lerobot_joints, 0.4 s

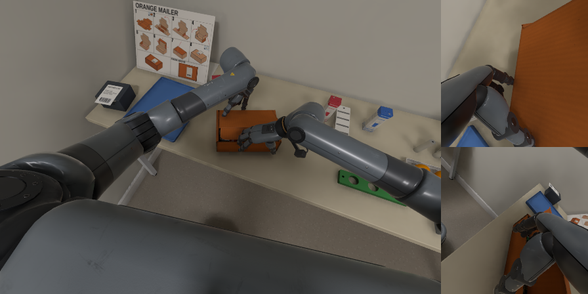R joints 35 52 -57 116 73 -54 -33, 458 -47 94, 5 -1 -100, 0 100 -1, 96, tips 16 -13 122, 29 105 124, 6 107 124, -18 107 121. L joints 47 19 -44 72 41 -83 10, 618 68 95, -33 28 -90, -75 50 43, 68, tips 18 9 122, 29 -106 124, 6 -44 75, -13 -40 66. Torso joints 733. Base. Camera 114 15 671, 49 10 -87, 21 -98 0
{"right_j1.pos": 35.4, "right_j2.pos": 52.1, "right_j3.pos": -57.1, "right_j4.pos": 116.2, "right_j5.pos": 73.1, "right_j6.pos": -54.1, "right_j7.pos": -32.7, "right_grip.pos": 100, "right_thumb_x.pos": 16.4, "right_thumb_y.pos": -12.6, "right_thumb_z.pos": 121.7, "right_index_x.pos": 28.9, "right_index_y.pos": 104.7, "right_index_z.pos": 123.9, "right_middle_x.pos": 5.6, "right_middle_y.pos": 106.9, "right_middle_z.pos": 124.4, "right_ring_x.pos": -18.0, "right_ring_y.pos": 106.6, "right_ring_z.pos": 120.8, "left_j1.pos": 47.4, "left_j2.pos": 18.5, "left_j3.pos": -44.1, "left_j4.pos": 71.6, "left_j5.pos": 40.7, "left_j6.pos": -83.4, "left_j7.pos": 10.1, "left_grip.pos": 71, "left_thumb_x.pos": 18.1, "left_thumb_y.pos": 9.4, "left_thumb_z.pos": 122.1, "left_index_x.pos": 29.0, "left_index_y.pos": -105.7, "left_index_z.pos": 123.6, "left_middle_x.pos": 5.6, "left_middle_y.pos": -44.0, "left_middle_z.pos": 74.7, "left_ring_x.pos": -13.1, "left_ring_y.pos": -40.5, "left_ring_z.pos": 66.4, "t1.pos": 733.5, "forward.pos": 0.0, "left.pos": 0.0, "turn_left.pos": 0.0}

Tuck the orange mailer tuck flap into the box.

{"right_j1.pos": 36.0, "right_j2.pos": 51.9, "right_j3.pos": -56.9, "right_j4.pos": 115.3, "right_j5.pos": 74.5, "right_j6.pos": -54.5, "right_j7.pos": -34.2, "right_grip.pos": 100, "right_thumb_x.pos": 16.4, "right_thumb_y.pos": -13.0, "right_thumb_z.pos": 122.3, "right_index_x.pos": 29.0, "right_index_y.pos": 105.8, "right_index_z.pos": 123.7, "right_middle_x.pos": 5.6, "right_middle_y.pos": 107.4, "right_middle_z.pos": 124.5, "right_ring_x.pos": -18.0, "right_ring_y.pos": 108.6, "right_ring_z.pos": 120.8, "left_j1.pos": 47.0, "left_j2.pos": 18.7, "left_j3.pos": -44.1, "left_j4.pos": 71.9, "left_j5.pos": 40.4, "left_j6.pos": -83.0, "left_j7.pos": 10.4, "left_grip.pos": 69, "left_thumb_x.pos": 19.8, "left_thumb_y.pos": 7.7, "left_thumb_z.pos": 122.6, "left_index_x.pos": 28.6, "left_index_y.pos": -105.3, "left_index_z.pos": 124.0, "left_middle_x.pos": 5.6, "left_middle_y.pos": -44.0, "left_middle_z.pos": 74.0, "left_ring_x.pos": -13.2, "left_ring_y.pos": -40.5, "left_ring_z.pos": 66.0, "t1.pos": 733.4, "forward.pos": 0.0, "left.pos": 0.0, "turn_left.pos": 0.0}
